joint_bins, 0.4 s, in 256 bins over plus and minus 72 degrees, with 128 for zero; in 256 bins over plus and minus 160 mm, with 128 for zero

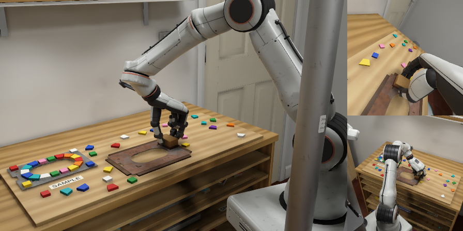R joints -35 29 96 -61 86 99, 581 203 45, -1 1 -100, 30 -95 -1, 34, tips 20 39 176, 33 93 177, 9 95 177, -15 61 80, -31 59 73. Torso joints 447. Base. Camera -537 608 550, 88 -34 -33, -36 -93 -1

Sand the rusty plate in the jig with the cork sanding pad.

120 138 112 127 140 125 36 129 128 128 128 128 128 128 128 128 128 128 128 128 128 128 128 128 128 128
